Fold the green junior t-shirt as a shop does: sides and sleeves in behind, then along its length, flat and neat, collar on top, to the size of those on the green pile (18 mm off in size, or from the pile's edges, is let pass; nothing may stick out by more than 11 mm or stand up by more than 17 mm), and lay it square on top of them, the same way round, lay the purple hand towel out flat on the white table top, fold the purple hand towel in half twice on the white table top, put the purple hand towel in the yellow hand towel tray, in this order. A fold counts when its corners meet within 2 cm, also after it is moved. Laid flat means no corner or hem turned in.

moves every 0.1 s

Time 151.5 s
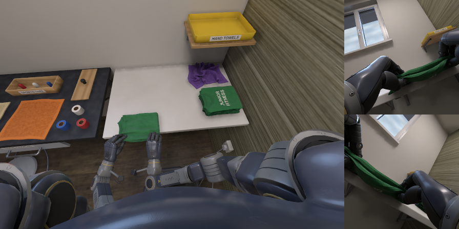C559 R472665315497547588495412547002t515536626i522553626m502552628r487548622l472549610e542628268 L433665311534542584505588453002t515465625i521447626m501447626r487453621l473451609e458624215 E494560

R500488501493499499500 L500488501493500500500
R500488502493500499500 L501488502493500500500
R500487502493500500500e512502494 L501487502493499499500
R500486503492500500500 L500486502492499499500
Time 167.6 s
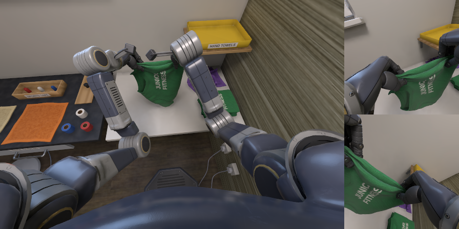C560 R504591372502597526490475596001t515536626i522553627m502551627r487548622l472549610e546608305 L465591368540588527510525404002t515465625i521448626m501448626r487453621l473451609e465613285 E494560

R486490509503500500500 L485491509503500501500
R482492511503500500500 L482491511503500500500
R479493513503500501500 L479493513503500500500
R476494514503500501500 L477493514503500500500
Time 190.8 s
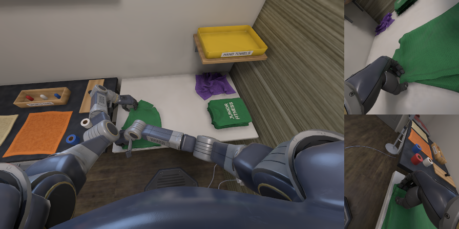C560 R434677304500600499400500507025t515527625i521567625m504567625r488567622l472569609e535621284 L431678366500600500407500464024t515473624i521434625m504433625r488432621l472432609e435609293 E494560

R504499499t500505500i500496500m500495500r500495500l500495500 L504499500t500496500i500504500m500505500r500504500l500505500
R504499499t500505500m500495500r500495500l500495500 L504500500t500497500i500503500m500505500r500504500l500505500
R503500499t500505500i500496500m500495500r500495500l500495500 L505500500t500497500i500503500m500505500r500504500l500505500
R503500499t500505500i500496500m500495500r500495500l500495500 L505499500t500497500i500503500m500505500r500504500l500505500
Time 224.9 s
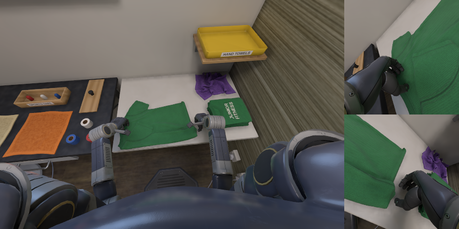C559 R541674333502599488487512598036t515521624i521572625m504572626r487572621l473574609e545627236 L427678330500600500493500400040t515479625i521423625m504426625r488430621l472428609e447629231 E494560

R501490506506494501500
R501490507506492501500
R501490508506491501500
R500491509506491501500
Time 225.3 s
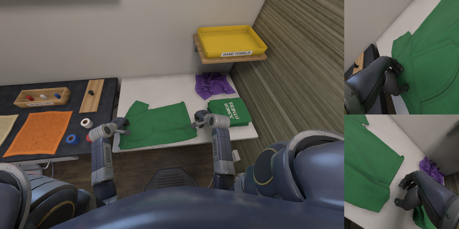C559 R541670337501600497475503597036t515521624i521572625m504572626r487572621l473574609e545628237 L427678330500600500493500400040t515479625i521423625m504426625r488430621l472428609e447629231 E494560

R499493511504489501500
R498494513502487501500
R497494514500486501500
R495494514500485500500
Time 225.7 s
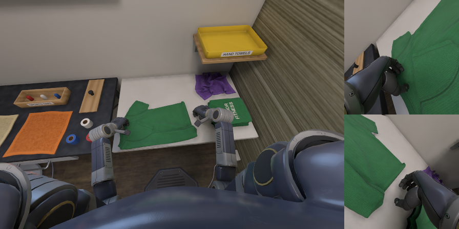C559 R540667343500600500456500590036t515521624i521572625m504572626r487572621l473574609e548629244 L427678330500600500493500400040t515479625i521424625m504426625r488430621l472428609e447629231 E494560

R494494515500485500500 Lt500499500
R493494516500484500500 Li500501500
R492495517500484500500
R491495517500484500500 Lr500501500
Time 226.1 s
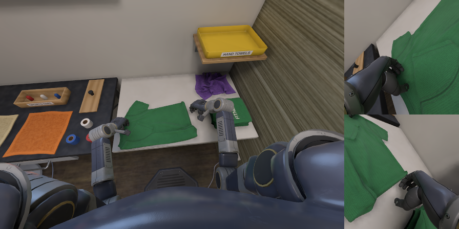C559 R536665351500600500436501577036t515521624i521572625m504572626r487572621l473574609e554630256 L427678330500600500493500400039t515479625i521424625m504426625r488430621l472428609e447629231 E494560

R491496517500483500500
R491497518500483500500e517494532
R491498518500483500500e517492532
R492498517500484501500
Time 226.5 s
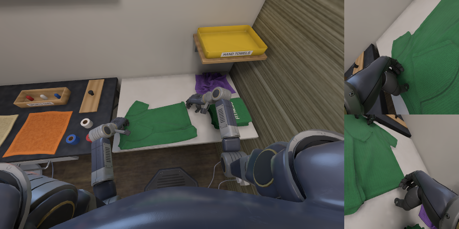C559 R532664359501600499418501557036t515521624i521572625m504572626r487572621l473574609e561627270 L427678330500600500493500400039t515479625i521424625m504426625r488431621l472428609e446629231 E494560

R491498516501484501500
R492499516501484500500
R492500515500485500500
R492501515500485500500
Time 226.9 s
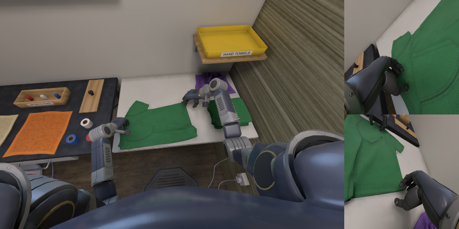C559 R529664366500600500407501536036t515521624i521572625m504572626r487572621l473574609e565622283 L427678330500600500493500400039t515479625i521424625m504426625r488431621l472428609e446629230 E494560

R493502514500486500500 Lm500501500
R493502513500487500500
R493502512501487500500 Ll500501500
R494503511501488500500
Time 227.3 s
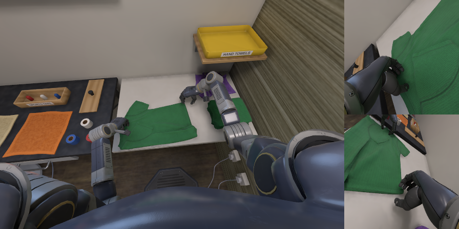C560 R526665372501600500401501516036t515521624i521572625m504572626r487572621l473574609e565615295 L427678330500600500493500400038t515479625i521424625m504427625r488431621l472429609e446629230 E494560

R494503510500489500500 Lt500499500
R494502509500490501500
R495502508500491501500 Li500501500
R496503506500493500500
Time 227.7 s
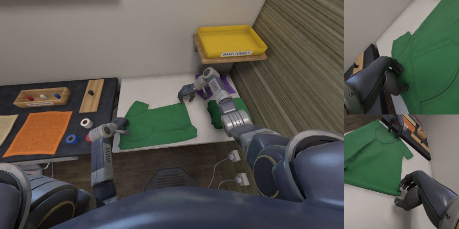C560 R523667376500600499400500501036t515521624i521572625m504572626r487572621l473574609e562608304 L427678330500600500493500400038t516478625i521424625m504427625r488431621l472429610e446629230 E494560

R498501503501496500500
hold
R500499499
hold
hold
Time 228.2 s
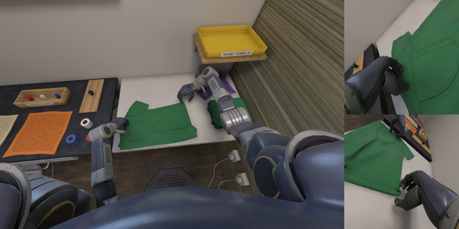C560 R523667377500600500400500499036t515521624i521572625m504572626r487572621l473574609e561606306 L427678330500600500493500400037t516478625i521425625m504427625r488431621l472429610e446629230 E494560

R497499497500500497500t500496500i500504500m500504500r500504500l500504500
R495499495500499494500t500489500i500511500m500511500r500511500l500509500 Lt499503500i500498500m500497501r500496501l500496501
R494500493500499492500t500490500 Lt499511500i500492500m500490501r500487501l501490501
R494501493501499491500l500506500 Lt500515500i500488500m500486500r500482500l500483499
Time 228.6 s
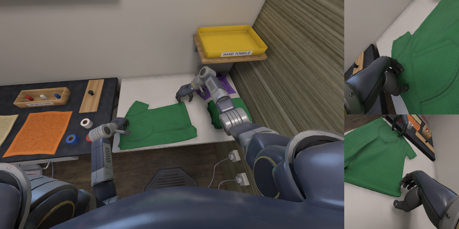C560 R521667376507600500400507498053t515513624i521581625m504581626r487581621l473582609e561607306 L427678330500600500493500400043t515481625i522422625m504424625r487427622l472425610e446629230 E494560

R495502494501498490500l500504500 Lt500513500i499489500m500487500l501487499
R495502494500498489500l500502500 Li499492500m499489500r500492499
R496503495500498489500 Li499495500m499493500
R498505496501499489500 Ll500498499
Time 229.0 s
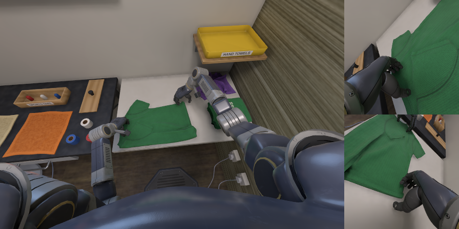C560 R520669373523597501403523495057t515511624i521583625m504583626r487583621l473585609e559607306 L427678330500600500493500400068t515494625i521410625m504411625r487412622l473411609e446629230 E494560

R499506497501499490500 Lm500497500r500499500
R500507498500499493500 Lt500496500i500501500m500501500r500503500l500502500
R504510499500499496500 Lt501488499i500506500m500504500
R506513500 Lt501480498i500511500m500507500l499500499
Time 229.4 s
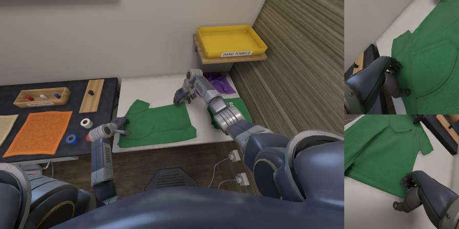C560 R521672373534594502406534494057t515511624i521583625m504583626r487583621l473585609e557606307 L427678330500600500493500400065t515490625i520411625m504410625r487414621l474416611e447629230 E494560

R508509500 Lt501481498i500512500m500508500r500503500l499499499
R508502500 Lt500490499i500509500m500508500r500507500l499503498
R508499499 Lt499514501i501498500m500500501r500501500l499497499
R508499499 Lt499521502i501490500m500493501r500494500l499492498
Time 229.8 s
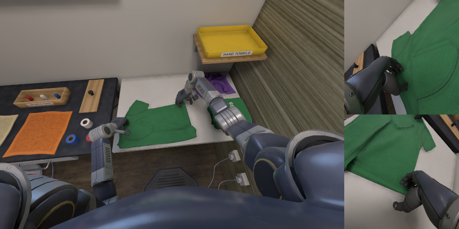C560 R524675373534594502406534494057t515511624i521583625m504583626r487583621l473585609e557607307 L427678330500600500493500400042t516476623i521421626m504419625r488419622l473419610e446629230 E494560

R509500499 Li501488500m500492500
R509500500 Li500491499m500493500
R510499500 Li500495499
R510499499
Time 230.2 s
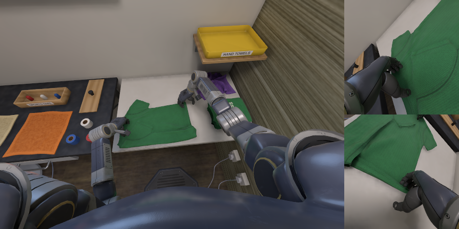C560 R528675374534594502406534494057t515511624i521583625m504583626r487583621l473585609e559607306 L427678330500600500493500400069t515494625i521408625m504411625r487411622l472410609e447629230 E494560

R511500498 Li500502500
R512499498 Li500504501
R513499498
R513499496
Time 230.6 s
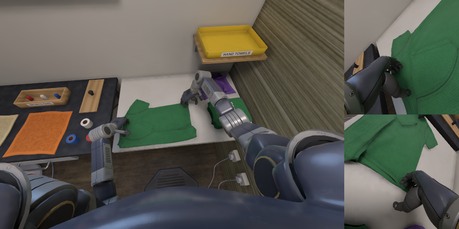C560 R533675373534594502406534494057t515511624i521583625m504583626r487583621l473585609e562608305 L427678330500600500493500400069t515495625i521411625m504411625r487411622l472410609e447629230 E494560

R512499494 Lm501499500
R511499493
R509499491e509504493 Li500502500
R506499489e509505491
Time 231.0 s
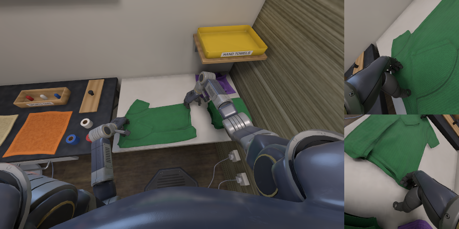C560 R538675370534594502406534494057t515511624i521583625m504583626r487583621l473585609e565610302 L427678330500600500493500400069t515495625i521411626m505411625r487411622l472410609e446629230 E494560

R505499487
R505500485
R504500483 Lm499500500
R504499483
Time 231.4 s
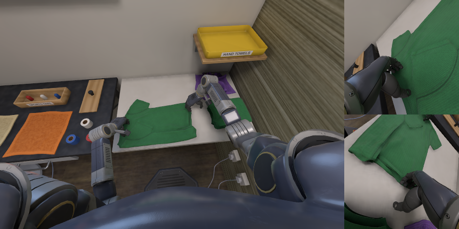C560 R540675364534594502406534494057t515511624i521583625m504583626r487583621l473585609e568614295 L427678330500600500493500400068t515495625i521412626m504411625r487411622l472410609e446629230 E494560

R504499483 Li499501499
R504499483
R504500483 Lm500501501
R503500484
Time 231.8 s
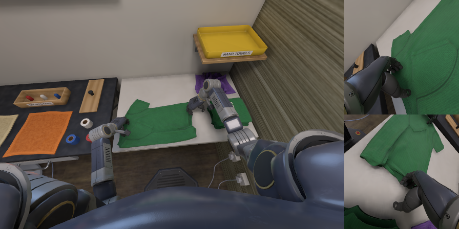C560 R542674357534594503406534494057t515511624i521583625m504583626r487583621l473585609e569618288 L427678330500600500493500400068t515495625i520413625m504411625r487411622l472410609e446629230 E494560

R503499484 Li501499501
R503499484
R502500484
R503500484 Lm500501500
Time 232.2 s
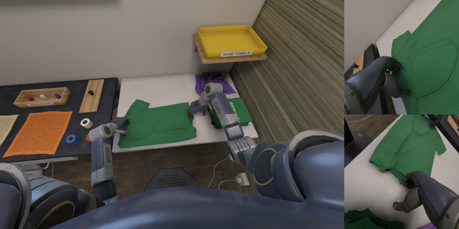C559 R543674351534594502406534494057t515511624i521583625m504583626r487583621l473585609e569622281 L427678330500600500493500400068t515495625i521412626m504411626r487411622l472410609e446629230 E494560

R503499485
R503499486
R503500486
R503500486
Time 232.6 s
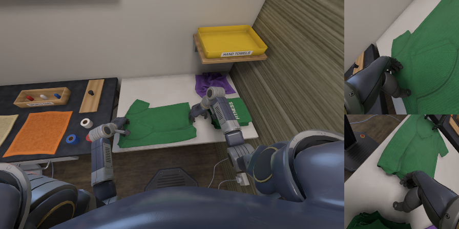C559 R544674345534594502406534494057t515511624i521583625m504583626r487583621l473585609e568624275 L427678330500600500493500400068t515495625i521412626m504412626r487411622l472410609e446629230 E494560

R505499487
R506498488
R507497491
R506496494
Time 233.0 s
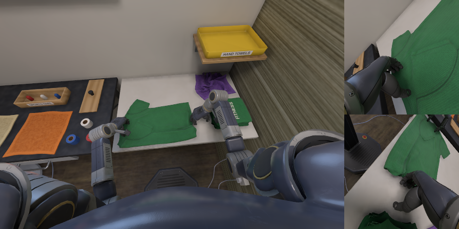C559 R547674340534594502406534494057t515511624i521583625m504583626r487583621l473585609e567626270 L427678330500600500493500400068t515495625i521412626m504412626r487411622l472410609e446629231 E494560

R505494498 Lm500501499
R503493499
R503492500
R503490500
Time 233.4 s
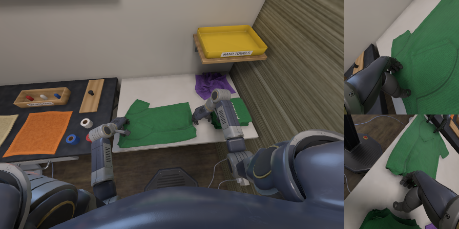C559 R549671339534594502406534494057t515511624i521583625m504583626r487583621l473585609e567626270 L427678330500600500493500400067t515495625i521412626m504412625r487411622l472410609e446629231 E494560

R502489499
R501490499
R501490499 Lm500499501
R501490500
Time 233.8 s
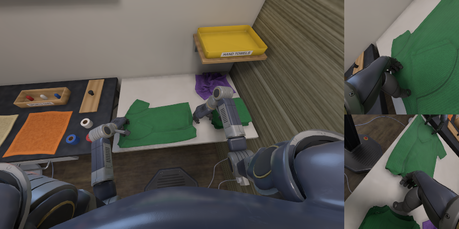C559 R549667339534594502406534494057t515511624i521583625m504583626r487583621l473585609e568626271 L427678330500600500493500400068t515495625i521412626m504412625r487411622l472410609e446629231 E494560

R501494499
Li499500499
hold
hold
R497498504500502502500
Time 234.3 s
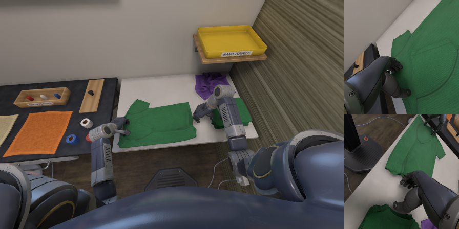C559 R550665339534594502406534494057t515511624i521583625m504583626r487583621l473585609e568625271 L427678330500600500493500400068t515495625i520412625m504412625r487411622l472410609e446629231 E494560

R495495509500503504500 Li501500501
R493494512500504506500
R492494513500504507500
R491494515500505508500
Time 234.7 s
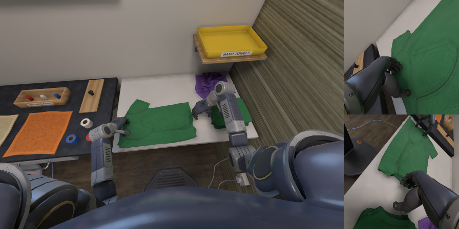C559 R547663344527596500404527499057t515511624i521583625m504583626r487583621l473585609e569624276 L427678330500600500493500400068t515495625i521412626m504412625r487411622l472410609e446629231 E494560

R490495517501505508500
R489496520501506508500
R488497521501506508500 Lm500499500
R488499521501506507500
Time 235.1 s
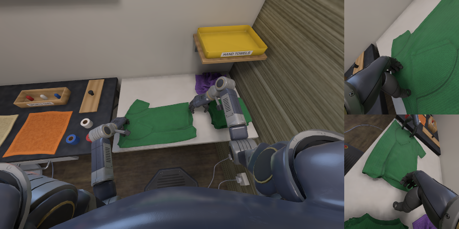C559 R541662353515599499401515508057t515511624i521583625m504583626r487583621l473585609e570621282 L427678330500600500493500400068t515495625i521412626m504412625r487411622l472410609e446629230 E494560

R488501521501507506500
R487503520501507506500
R488504520501506505500 Li500500499
R489504519501505504500
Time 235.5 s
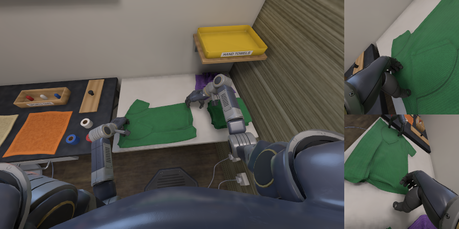C559 R535663363506600499402506518057t515511624i521583625m504583626r487583621l473585609e569619287 L427678330500600500493500400068t515495625i521412625m504412625r487411622l472410609e446629230 E494560

R490504517501505504500e500494511
R491504515502504504500
R493504512501504503500 Li500500501
R496502506
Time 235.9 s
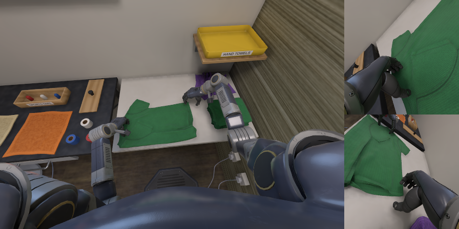C560 R531665370500600499403501524057t515511624i521583625m504583626r487583621l473585609e568617292 L427678330499600500493500400068t515495625i521412625m504412625r487411622l472410609e446629230 E494560

Lm500499500
R500500499501500500500
hold
Rt500505500i500495500m500496500r500496500l500497500 L500499499
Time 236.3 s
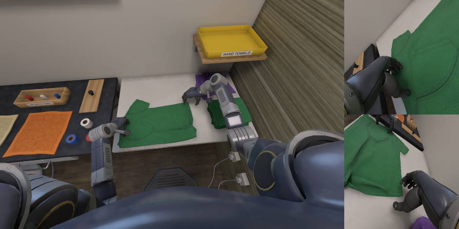C559 R531665370500600500403500525057t515511624i521583625m504583626r487583621l473585609e568617292 L427678330500600500493500400068t515495625i521412626m504412625r487411622l472410609e446629230 E494560

R500499499500503500500t500512500i500488500m500488500r500488500l500489500 L500493499
R499499500500506500500t500512500i500488500m500488500r500488500l500489500 L500486500
R499499500500508500500t500501500i500499500m500499500r500494500l500494500 L501481501
R499500500500510500500t501511498i500495499m500497499r500496500l500496500 L501480502m500501500
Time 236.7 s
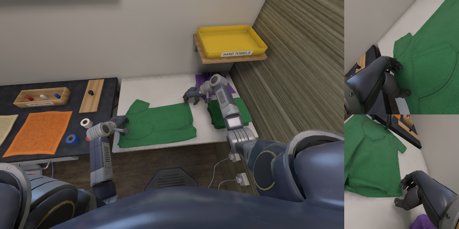C560 R531665371500600500405500532036t515521625i521572625m504573626r487572621l473574610e568618290 L427673330500600500493500400068t515495625i521412626m504411625r487411622l472410609e447629231 E494560

R498500501500511500500t500501500i500497500m500496500 L501484503500499500500
R498500501500512500500t500503500 L501488505
R497500501500513500500t500508498i500496499m500497499 L503490511501498500500
R497500501501513500500t502526492i499487497m500494498 L504491516500497500500
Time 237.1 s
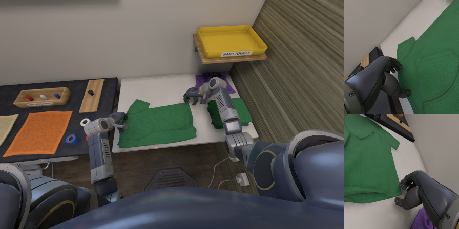C560 R530666372500600499413500549028t515525624i521569625m504569625r487570621l472572610e566620286 L428667333500600500495500400068t515495625i521412626m504412625r487411622l472410609e448629235 E494560

R497500501501514500500t500504500i500498500m500498500 L506492522500497500500
R498500501500515500500t499491503i500504502m500501501 L506492527500497500500
R498500502500515500500 L507493532500497500500
R497500502500515500500 L507494535500497500500e512496537
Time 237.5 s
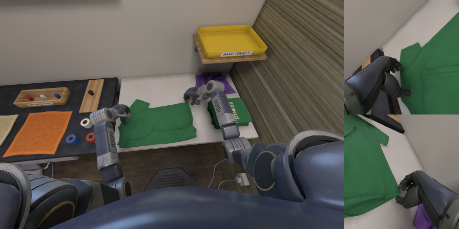C560 R529666373500600500426500567025t515528624i521568626m504568625r487570621l472572610e564623282 L431664345500600500500500400068t515495625i521412626m504412625r487411622l472410609e450629247 E494560

R497501501500515500500t500497500i500501500 L507495535501497500500e513494536
R497500501500515500500 L507496534501496500500
R497500501500515500500 L506498531
R497500502501515500500 L505499529500497500500
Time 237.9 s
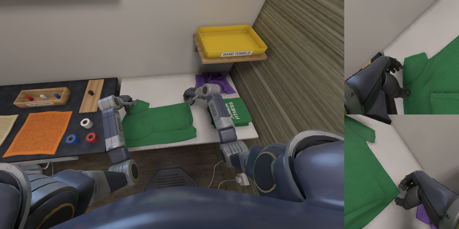C560 R527666374500600500444500583029t515525624i521569626m504569625r487570621l472572610e561624279 L434663360500600500504500400068t515495625i521412626m504412625r487411622l472410609e455626262 E494560

R497501501500515500500 L504500526
R498500501500514500500 L505501525501498500500
R498500501500513499500 L505502523
R498500501500512500500 L504503521501498501500
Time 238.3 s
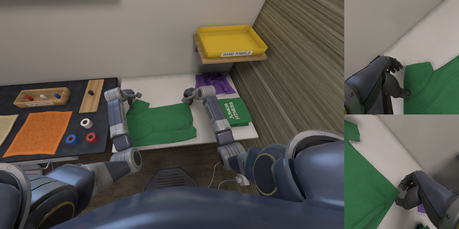C560 R527667375500600500463500593029t515525624i521569626m504569625r487570621l472572610e559625277 L436664372500600500507500400068t515495625i521412626m504412625r487411622l472410609e457622272 E494560

R498499500500511500500 L503503520
R498499500500510500500 L503503518500499500500
R498500500500509500500 L502503515500499500500
R499500500501507500500 L502503512501499500500
